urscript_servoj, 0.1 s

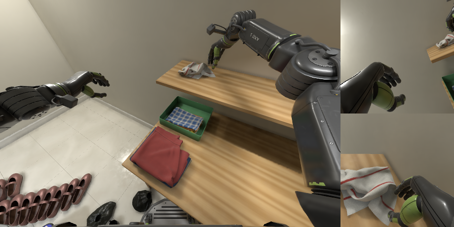R joints 109 19 -106 33 -77 61 -168, 730 -227 419, 3 4 -100, 100 5 3, 42, tips 15 18 124, 21 75 126, 4 75 125, -13 75 122, -28 77 109. L joints 60 85 -53 128 45 -33 57, 505 274 406, 57 -27 -78, -78 13 -62, 27, tips 15 -26 124, 21 -68 125, 4 -68 125, -12 -68 121, -27 -70 109. Torso joints 466. Base. Head 0 46. Camera 105 1 676, 69 0 -72, 0 -100 0
servoj([1.8966, 0.3300, -1.8533, 0.5763, -1.3491, 1.0612, -2.9337]) # right
rq_move(144) # right
set_thumb([0.015, 0.018, 0.124]) # right
set_index([0.021, 0.075, 0.126]) # right
set_middle([0.004, 0.075, 0.125]) # right
set_ring([-0.013, 0.075, 0.122]) # right
set_little([-0.028, 0.077, 0.109]) # right
servoj([1.0537, 1.4759, -0.9193, 2.2275, 0.7775, -0.5773, 1.0004]) # left
rq_move(182) # left
set_thumb([0.015, -0.026, 0.124]) # left
set_index([0.021, -0.068, 0.125]) # left
set_middle([0.004, -0.068, 0.125]) # left
set_ring([-0.012, -0.068, 0.121]) # left
set_little([-0.027, -0.070, 0.109]) # left
set_torso([0.466])
set_base([0.000, 0.000, 0.0000])
set_head([-0.0011, 0.8001])

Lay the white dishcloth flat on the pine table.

servoj([1.8970, 0.3316, -1.8546, 0.5822, -1.3507, 1.0595, -2.9288]) # right
rq_move(143) # right
set_ring([-0.013, 0.076, 0.122]) # right
set_little([-0.028, 0.078, 0.109]) # right
set_thumb([0.015, -0.025, 0.125]) # left
set_index([0.020, -0.068, 0.125]) # left
set_little([-0.028, -0.071, 0.109]) # left
set_base([0.000, 0.000, 0.0005])
